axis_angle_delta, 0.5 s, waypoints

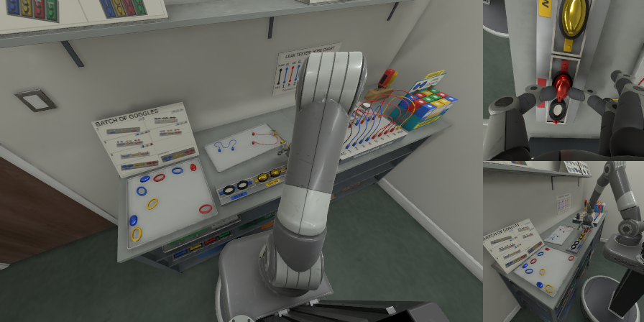R 489 -267 875, 7 2 -100, 96 26 7, 19, tips 0 -24 158, 30 95 176, 0 18 161, -30 95 176. Base. Camera 14 139 1593, 61 -15 -78, -24 -97 0

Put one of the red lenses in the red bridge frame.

position: 0.0 -0.1 -0.3; rotation: -0.75 -0.57 -0.34 0.3; gripper: 0.4; thumb: 0.0 0.4 -0.2; index: 0.0 0.0 0.0; middle: 0.0 -0.7 -0.5; ring: 0.0 -0.1 0.0
base: 0.0 0.0 0.1
